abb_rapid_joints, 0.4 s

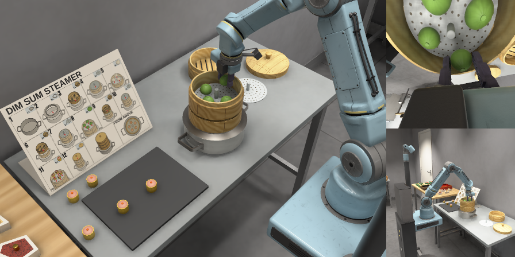R joints 18 32 18 105 -27 52 -86, 553 -45 216, 1 0 -100, 98 -18 1, 37. Torso joints 535. Base. Camera -119 817 1085, 49 -51 -70, -72 -70 1
MoveAbsJ [17.9,32.0,17.6,105.2,-26.9,51.7,-86.3], vmax, fine, tool0;
g_MoveTo 37.0;
Set_torso [535.2];
Set_base [0.0,0.0,0.0];

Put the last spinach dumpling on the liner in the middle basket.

MoveAbsJ [17.2,35.0,16.5,106.8,-27.0,46.2,-83.4], vmax, fine, tool0;
g_MoveTo 36.7;
Set_base [0.0,0.2,0.0];
